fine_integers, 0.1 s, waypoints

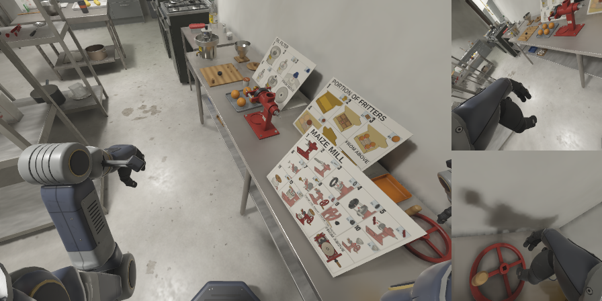R 324 -723 954, -4 -8 -100, -43 -90 9, 47, tips 15 17 124, 23 80 125, 6 79 125, -10 40 65, -21 39 59. L 403 248 1118, 0 0 -100, -100 0 0, 38, tips 15 -20 124, 23 -73 126, 7 -74 125, -10 -40 66, -22 -39 60. Base. Head 0 50. Camera 110 -2 1572, 64 0 -77, 0 -100 0
32375,-72306,95421,29823,-6707,-335,4744,1514,1732,12412,2343,8011,12523,603,7942,12476,-968,3982,6549,-2124,3893,5900,40259,24800,111827,22186,-22196,-33,3845,1526,-1988,12440,2346,-7302,12576,673,-7364,12494,-966,-4002,6591,-2154,-3878,5990,0,0,0,22,8705

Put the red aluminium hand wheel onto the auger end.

32473,-72343,93850,29753,-6684,-366,5075,1528,1376,12468,2361,8022,12509,603,8047,12537,-968,4042,6581,-2126,3953,5932,40218,24887,111793,22161,-22181,-22,3762,1512,-1989,12436,2347,-7297,12578,676,-7324,12541,-975,-4005,6514,-2137,-3871,5988,-32,-35,4,53,8698
